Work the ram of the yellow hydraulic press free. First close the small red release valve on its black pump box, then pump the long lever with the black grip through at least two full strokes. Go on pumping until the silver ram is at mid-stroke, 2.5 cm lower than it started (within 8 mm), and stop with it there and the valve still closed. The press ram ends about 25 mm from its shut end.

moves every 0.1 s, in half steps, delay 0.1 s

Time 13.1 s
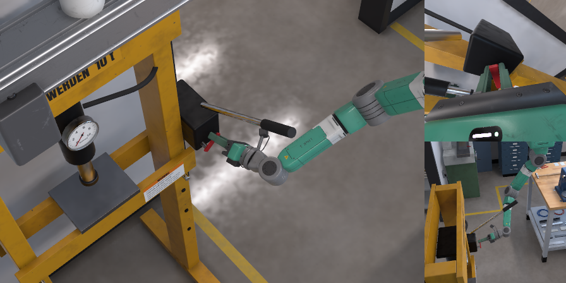C557 R482951549424512564545581538018e597900539

R503512503473500531500
R502514502475498531500
R502514500475498531500
R500514500475500531500
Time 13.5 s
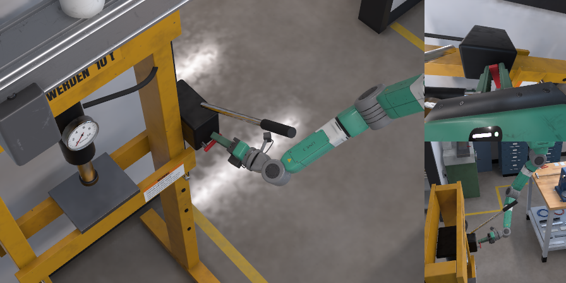C557 R483953550422507562525594521018e598902537

R500512500475500531500
R498512500476500528500
R498510498481500522500
R498506498486500517500
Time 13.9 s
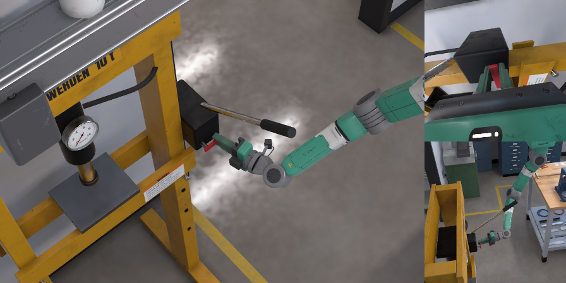C557 R483956551421501561504600504018e596903534

R498504498492500510500
hold
hold
R498502498495500505530
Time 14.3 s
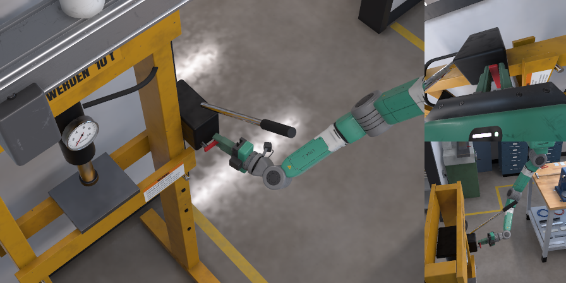C557 R483957551421500561499600499018e595903532

hold
hold
hold
R502500498
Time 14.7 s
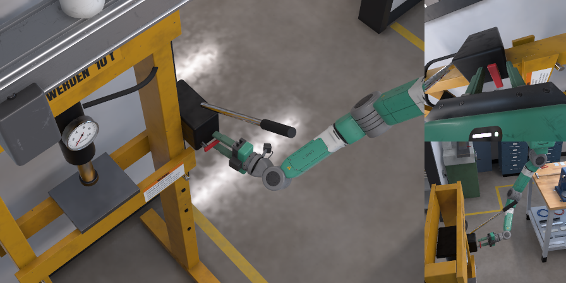C557 R483957550421499561497600497048e595903532

R517498489500498500500
R533496479500498498500
R551488472502496490503e567514531
R558476469503492484504
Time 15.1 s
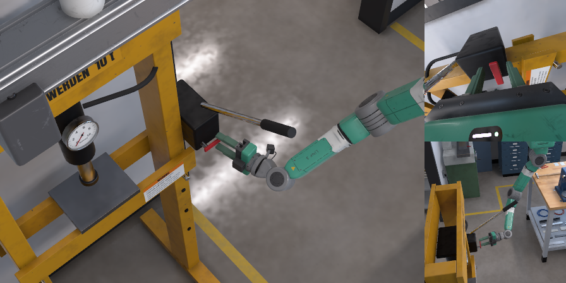C557 R487956548420500560497600497048e600904533

R560464478505488477500
R557456482506484471500
R551452492509482469500
R544454497509482469500e549458578
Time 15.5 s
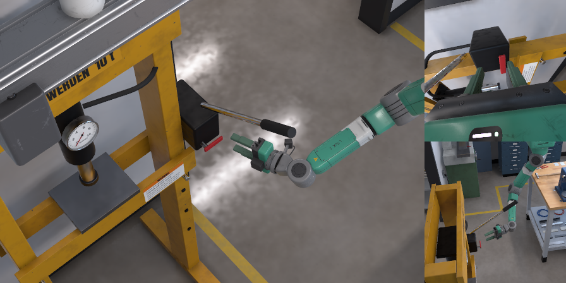C557 R499949543417512554515599500052e619905545

R539456500507482469500
R536454504507482467503
R536452504507482467500
R534450503507482469500
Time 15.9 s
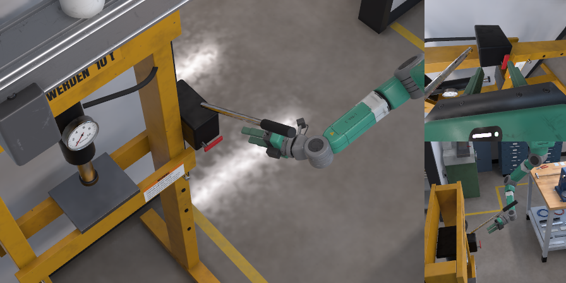C557 R508939542415529544537593509055e628895561

R532448503505482468500
R532442503505480466503
R533436501503480468500
R533428497501480467500
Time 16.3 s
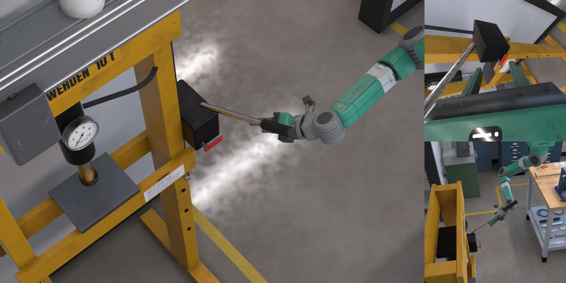C557 R516928543419548534555581519058e630879575

R533418491500478469500
R530410486498478473500
R527404481493480476500e488370538
R521402478491480478503e490368528
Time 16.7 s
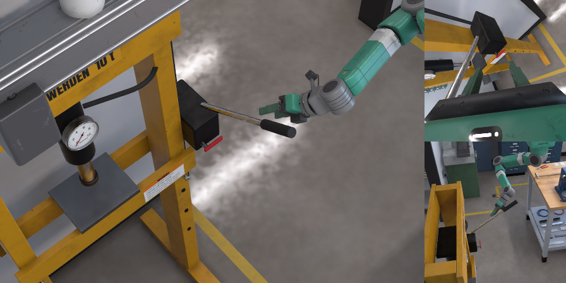C557 R524910541427565522568567529058e628855587

R516398471488482481500
R512398462483484484500
R508404453479484485500
R506410442477484485503
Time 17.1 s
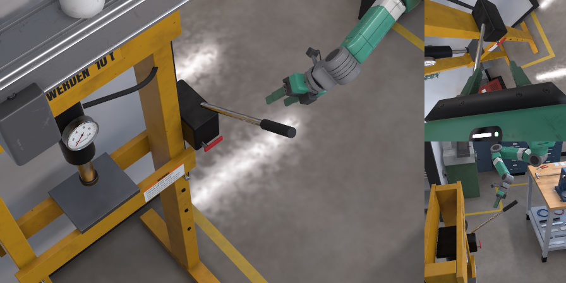C557 R528889535435576507573560532061e627830591

R503420429473486482500
R498432422472488480500
R495450427473492482500
R494466433476494487500
